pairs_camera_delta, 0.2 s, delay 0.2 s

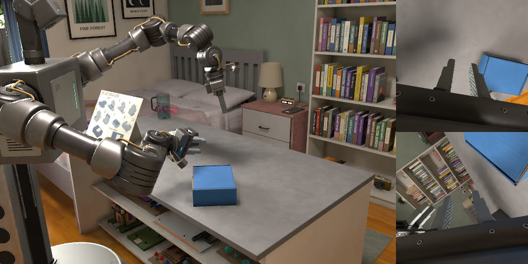R 7 50 1308, 73 4 68, -38 85 35, 35. L 99 -88 1379, 27 91 30, 1 31 -95, 26. Base. Camera 1209, -3 -95 -31

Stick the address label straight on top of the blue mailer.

R: position x=-1 y=+0 z=+0 | L: position x=+0 y=+0 z=+0 | base forward=+0 left=+0 turn_left=+1.5
